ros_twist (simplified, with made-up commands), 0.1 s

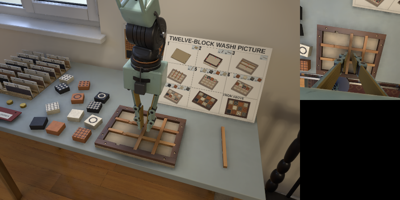R 755 -150 61, 0 0 -100, 0 -100 0, 19. Camera 193 -326 614, 77 22 -60, 30 -96 3

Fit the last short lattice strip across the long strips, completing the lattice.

twist: {linear: {x: 0.032, y: -0.208, z: 0.045}, angular: {x: -0.01, y: -0.01, z: 0.09}}
gripper: {position: 0.029}
